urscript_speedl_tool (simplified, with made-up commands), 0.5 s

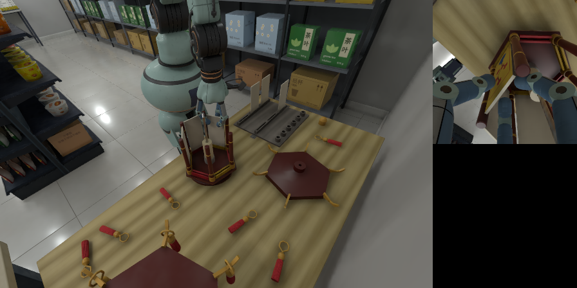R -36 399 534, -3 100 2, -38 1 -93, 28, tips 0 -22 147, 19 11 147, -19 11 147. Base. Camera 562, -5 69 72, 100 8 0

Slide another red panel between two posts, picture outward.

speedl(in_tool([0.004, -0.032, -0.073, -0.01, 0.00, -0.12]), a=5)
rq_move(206)
set_thumb([0.000, 0.000, 0.000])
set_index([0.000, 0.000, 0.000])
set_middle([0.000, 0.000, 0.000])
set_base([0.000, 0.000, 0.000])
